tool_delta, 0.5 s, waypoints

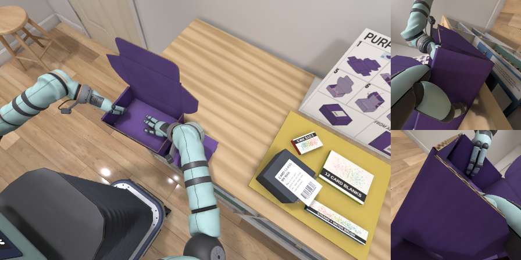R -117 660 245, -13 99 5, -74 -13 66, 24, tips 47 87 62, 23 120 82, 3 129 86. L -273 620 331, 35 89 28, -86 18 48, 5, tips 11 -32 103, 17 -48 105, 3 -50 105. Base. Camera 1440, 1 93 38, 100 -1 0

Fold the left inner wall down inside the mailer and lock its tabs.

R501496510505501499485t500500500i500500500m505477518 L503501509499500500496t503489497i500508497m501505498 B500500500
